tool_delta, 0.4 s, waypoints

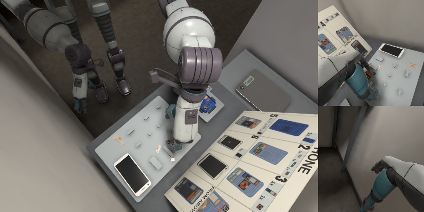R -323 909 402, 1 100 0, -22 0 -98, 119, tips 21 -14 152, 30 130 154, 6 130 154. L 71 579 154, -18 97 13, -20 -17 97, 46, tips 22 -13 151, 21 -104 154, 9 -54 92. Base. Camera 1482, 5 93 38, 100 -5 0

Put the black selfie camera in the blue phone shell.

R500500500t500500500i500500500m500500500 L498477515520492464479t502485482i503516482m500500500 B500500500
